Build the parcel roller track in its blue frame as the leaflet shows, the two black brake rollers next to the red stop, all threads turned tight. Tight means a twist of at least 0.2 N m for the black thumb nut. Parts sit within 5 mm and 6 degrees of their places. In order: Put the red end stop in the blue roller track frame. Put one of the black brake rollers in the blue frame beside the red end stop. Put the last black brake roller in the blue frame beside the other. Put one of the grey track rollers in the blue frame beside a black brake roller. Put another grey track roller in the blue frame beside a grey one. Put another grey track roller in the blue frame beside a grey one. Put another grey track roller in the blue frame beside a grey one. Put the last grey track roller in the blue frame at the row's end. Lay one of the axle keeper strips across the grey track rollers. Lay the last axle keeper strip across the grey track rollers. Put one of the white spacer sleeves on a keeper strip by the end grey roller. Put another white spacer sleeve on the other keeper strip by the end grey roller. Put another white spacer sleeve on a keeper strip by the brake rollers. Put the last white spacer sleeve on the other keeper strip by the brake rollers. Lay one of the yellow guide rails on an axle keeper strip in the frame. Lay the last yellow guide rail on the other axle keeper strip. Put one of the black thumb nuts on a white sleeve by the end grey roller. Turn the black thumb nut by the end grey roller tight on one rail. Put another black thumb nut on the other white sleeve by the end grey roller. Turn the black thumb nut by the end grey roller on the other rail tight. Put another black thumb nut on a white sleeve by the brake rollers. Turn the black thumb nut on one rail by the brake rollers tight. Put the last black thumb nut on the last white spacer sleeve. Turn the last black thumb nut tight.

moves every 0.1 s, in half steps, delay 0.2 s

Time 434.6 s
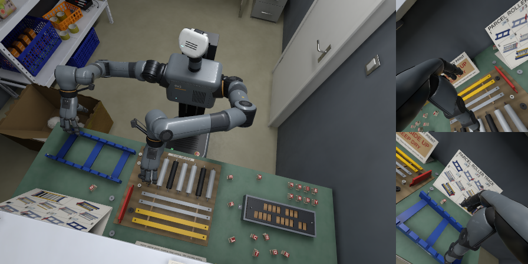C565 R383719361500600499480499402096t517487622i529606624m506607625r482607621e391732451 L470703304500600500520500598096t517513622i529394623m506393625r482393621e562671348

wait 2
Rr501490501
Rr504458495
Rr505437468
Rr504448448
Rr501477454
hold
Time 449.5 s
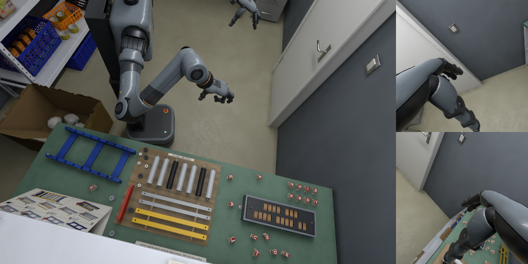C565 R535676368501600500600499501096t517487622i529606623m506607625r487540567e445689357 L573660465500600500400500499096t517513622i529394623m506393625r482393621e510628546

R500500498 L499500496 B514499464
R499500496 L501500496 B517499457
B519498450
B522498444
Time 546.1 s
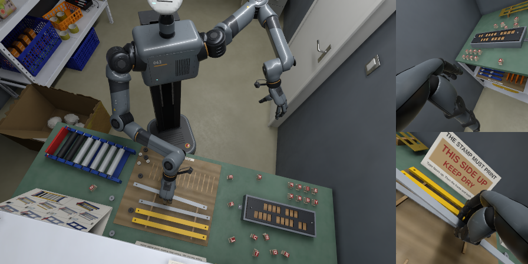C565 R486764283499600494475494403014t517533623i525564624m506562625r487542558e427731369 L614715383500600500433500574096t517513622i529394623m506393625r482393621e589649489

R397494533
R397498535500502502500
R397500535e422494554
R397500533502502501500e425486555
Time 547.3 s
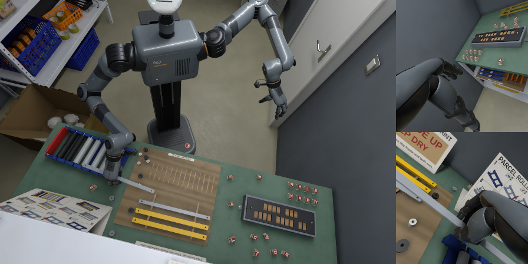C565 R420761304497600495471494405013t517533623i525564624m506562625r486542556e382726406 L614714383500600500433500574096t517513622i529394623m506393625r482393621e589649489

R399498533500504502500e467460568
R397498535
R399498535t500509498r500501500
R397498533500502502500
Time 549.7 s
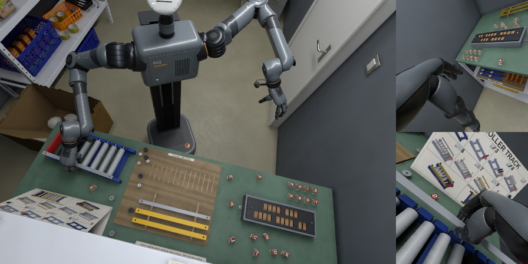C565 R367768322495600496472495404014t517533623i525564624m506562625r486543556e370707437 L614714383500600500433500574096t517513622i529394623m506393625r482393621e589650489

R500508502500500498500
R500510502
R500510500499500496500
hold
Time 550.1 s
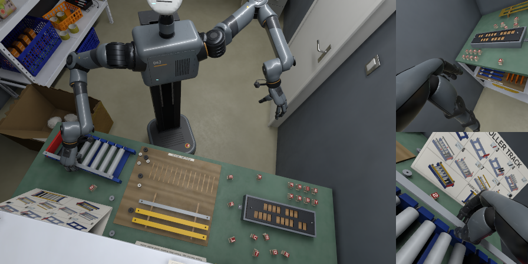C565 R367769322495600496472495404014t517533623i525564624m506562625r486543556e370707437 L614714383500600500433500574096t517513622i529394623m506393625r482393621e589650489

hold
hold
R500506502498500500500
R500514502498500499500
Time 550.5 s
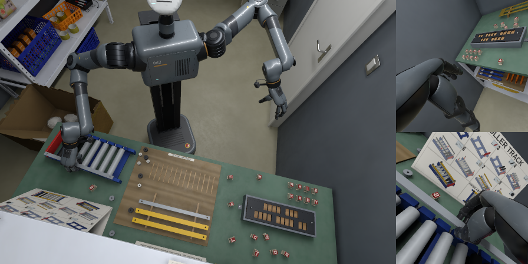C565 R367770322497600496472495404014t517533623i525564624m506562625r486543556e371708437 L614714383500600500433500574096t517513622i529394623m506393625r482393621e589650489

R500518500
R498518500499500496500
R498518500
R500516500498500499500
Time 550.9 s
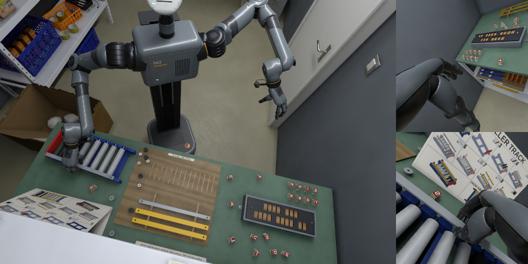C565 R367774322498600495472494404014t517533623i525564624m506562625r486543556e372709437 L614714383500600500433500574096t517513622i529394623m506393625r482393621e589650489

R502508500498500499500
R500500502
hold
hold
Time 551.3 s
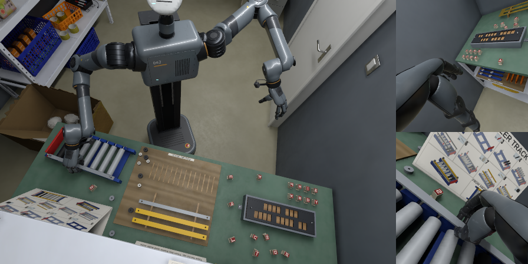C565 R367777322500600494472494404014t517533623i525564624m506562625r486543556e373711437 L614714383500600500433500574096t517513622i529394623m506393625r482393621e589650489

hold
R500500500t500507498i500497499m500496499
Rt500502500i500499500m500498500
Rt500499500i500501500m500501500
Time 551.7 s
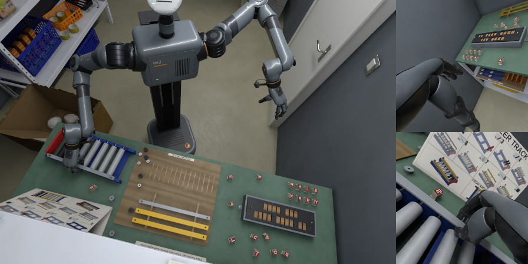C565 R367777322500600494472494404014t517533623i525564624m506562625r486543556e373711437 L614714383500600500433500574096t517513622i529394623m506393625r482393621e589650489

Rt500498500i500501500
Rt500498500i500502500m500502499
Rt500498500i500501500
Ri500499500
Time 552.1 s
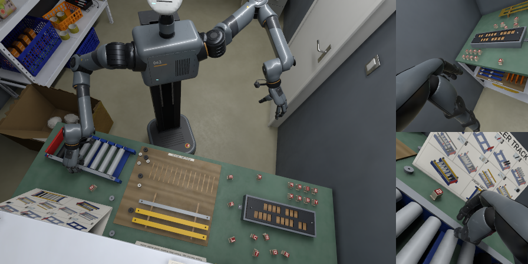C565 R367776322500600494472494404016t517532623i525565624m506563625r486543556e373711437 L614715383500600500433500574096t517513622i529394623m506393625r482393621e589650489

Rt500498500i500498500
R500498500
R500484500
R501466498t500498500m500501500r500499502
R515446492t500499500i500501500r500498506
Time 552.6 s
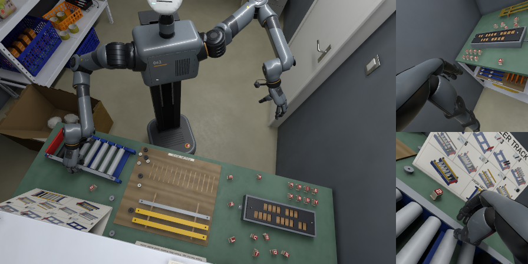C565 R367776322500600494471494404019t517529623i525564624m506565625r486543556e373711437 L614715383500600500433500574096t517513622i529394623m506393625r482393621e589650489

R532432486r500497507
R558446476r500498506e488492476
R580470466502498500500m500499500r500499504e496512460
R593488459i500501500r500500503e504528450
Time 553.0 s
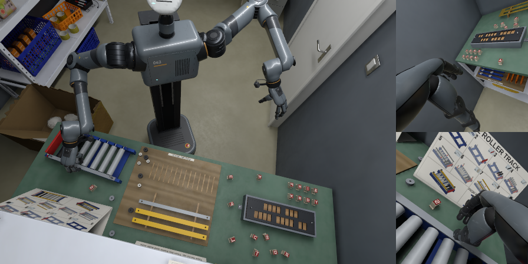C565 R372764320499600493471494404021t516528624i525565624m506566625r487540563e371708437 L614714383500600500433500574096t517513622i529394623m506393625r482393621e589650489

R597496458e511536442
R597500458e514536437
R597500460500498500500
R595500460
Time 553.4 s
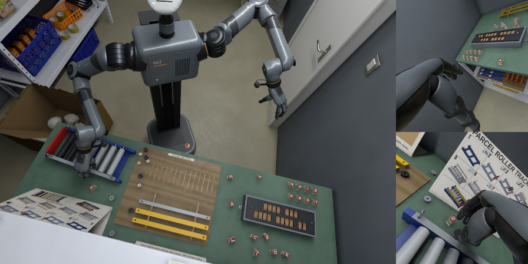C565 R392762311500600494472495404021t516528623i525566624m506565625r487540566e371712427 L614715383500600500433500574096t517513622i529394623m506393625r482393621e589649489

R597500460500498500500
R597500458
R597500458
R597500460500498500500
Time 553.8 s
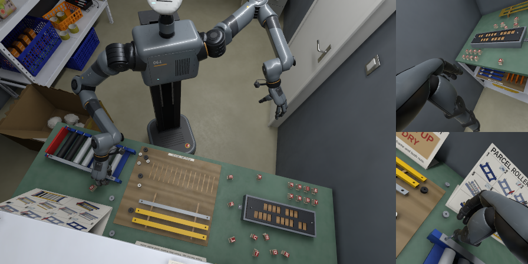C565 R412762303499600494473494404021t516528623i525566624m506565625r487540566e376720412 L614714383500600500433500574096t517513622i529394623m506393625r482393621e589649489

R597500460
R595498460e552520428
R595498460
R595500459498498500500
